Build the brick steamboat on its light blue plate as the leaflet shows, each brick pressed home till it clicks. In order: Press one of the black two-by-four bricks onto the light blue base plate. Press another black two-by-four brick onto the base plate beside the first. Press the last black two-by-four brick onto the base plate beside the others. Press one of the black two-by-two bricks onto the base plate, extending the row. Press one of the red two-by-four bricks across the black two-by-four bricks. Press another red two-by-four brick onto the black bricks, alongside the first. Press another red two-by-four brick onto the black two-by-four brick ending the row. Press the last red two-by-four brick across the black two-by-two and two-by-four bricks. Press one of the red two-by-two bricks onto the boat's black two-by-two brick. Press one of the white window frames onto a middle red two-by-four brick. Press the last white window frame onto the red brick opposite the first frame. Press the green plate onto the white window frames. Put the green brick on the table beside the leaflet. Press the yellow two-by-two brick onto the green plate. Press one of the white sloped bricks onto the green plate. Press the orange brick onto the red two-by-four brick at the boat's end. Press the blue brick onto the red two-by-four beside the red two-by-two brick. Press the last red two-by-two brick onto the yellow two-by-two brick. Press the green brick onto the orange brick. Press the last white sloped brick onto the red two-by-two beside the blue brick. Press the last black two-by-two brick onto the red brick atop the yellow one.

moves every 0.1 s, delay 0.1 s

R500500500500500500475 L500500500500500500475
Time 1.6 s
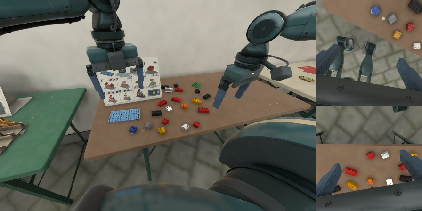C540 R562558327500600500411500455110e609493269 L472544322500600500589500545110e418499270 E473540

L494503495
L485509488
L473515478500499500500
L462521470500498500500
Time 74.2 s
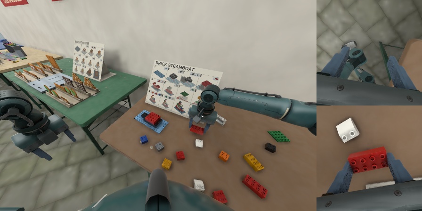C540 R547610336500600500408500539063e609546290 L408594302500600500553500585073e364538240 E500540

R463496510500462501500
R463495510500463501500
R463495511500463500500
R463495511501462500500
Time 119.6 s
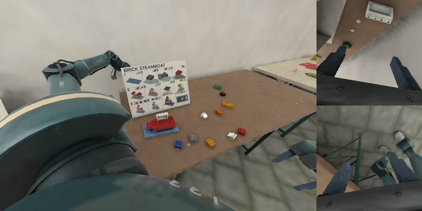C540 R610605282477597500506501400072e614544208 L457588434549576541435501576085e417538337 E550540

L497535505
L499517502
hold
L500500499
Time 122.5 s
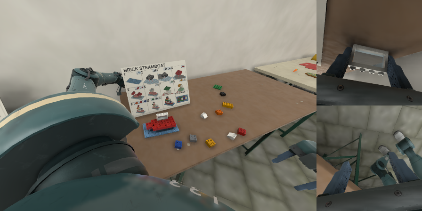C540 R610605282477597500506501400072e614544208 L457616436549577541436500577064e428545344 E550540

L503452497
L505441496
L505435496
L505435496
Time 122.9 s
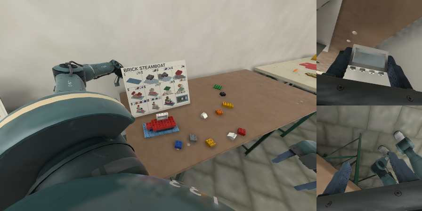C540 R610605282477597500506501400072e614544208 L459594435550576541436500576064e420539339 E550540

L505436496
L506435495
L510435493
L515440490
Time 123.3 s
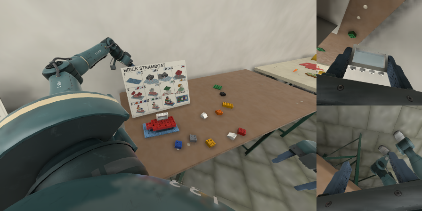C540 R610605282477597500506501400072e614544208 L461565433550576541436501577064e417537337 E550540

L527450482
L540463473
L549479466500500500500
L553492463
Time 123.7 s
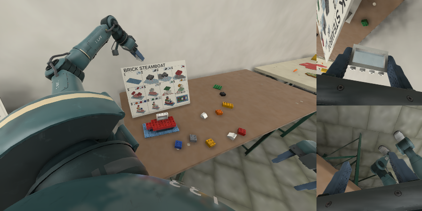C540 R610605282477597500506501400072e614544208 L475545423550576541436500577064e419535338 E550540

L555499462
L555502462499500500500
L554509463
L552517464
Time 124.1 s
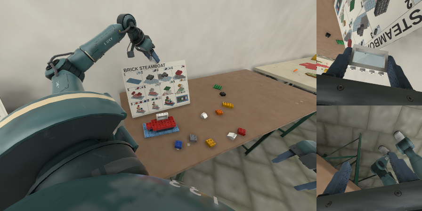C540 R610605282477597500506501400072e614544208 L498545407549577541435500576064e419535338 E550540

L547530467
L542540471500500500500
L537549474e508502504
Re501498500 L533553477e509501506
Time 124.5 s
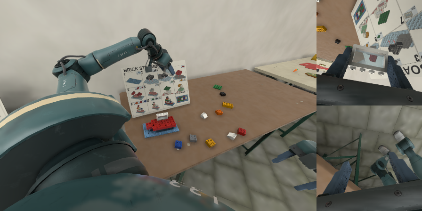C540 R610605282477597500506501400072e614544208 L517559393549577541435500576064e423536341 E550540

L531555478e512504508
L530554479e517507511
L530556479e522508512
L531554479e527510513
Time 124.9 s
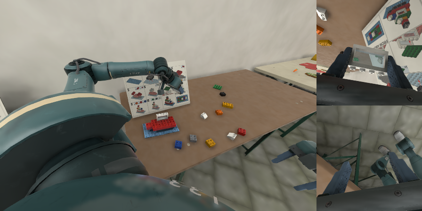C540 R610605282477597500506501400072e614544208 L531583383549577541436501576064e428538344 E550540

L531554479e531513513
L529552480
L523545484
L516535488
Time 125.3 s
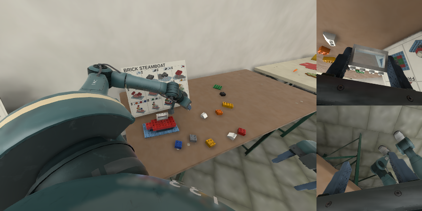C540 R610605282477597500506501400072e614544208 L544606374549577540436501577064e441543350 E550540

L508525494
L503517498
L501508500
hold
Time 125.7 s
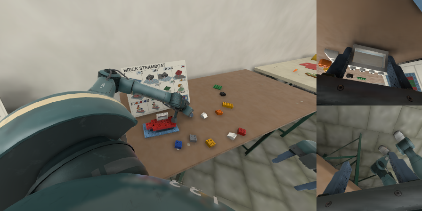C540 R610605282477597500506501400072e614544208 L547616371549577541436501577064e448549351 E550540

L500500500
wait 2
L499500500501500500510
L499500500501500500509
L500500500500500500500
hold
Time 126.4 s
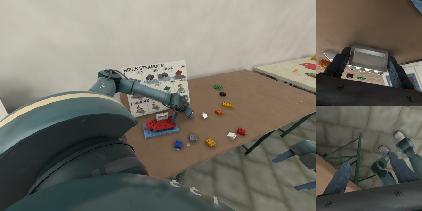C540 R610605282477597500506501400072e614544208 L547616371549577541436500577072e448549351 E550540

hold
hold
L501486500499500501500
L501474501497500503513
L499475501490500511500
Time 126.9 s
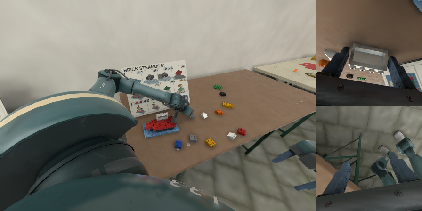C540 R610605282477597500506501400072e614544208 L547614371549577541436500577073e448548351 E550540

L497483499482500521500
L498486496478500526500
L497486495476500528500
L498487495478500524500
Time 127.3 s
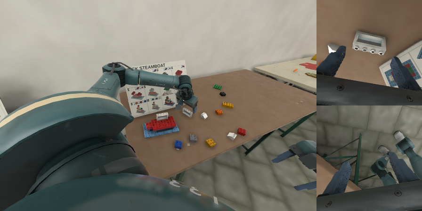C540 R610605282477597500506501400072e614544208 L546605372526594522435500576086e457543353 E550540

L500492497485500516500
L500497499493500508500
L500500500497500503500
hold
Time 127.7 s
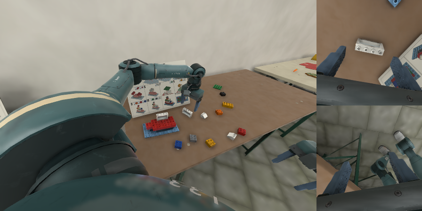C540 R610605282477597500506501400072e614544208 L546601371501600500435500576086e471541353 E550540

hold
L500502500
L500513501
L500525502
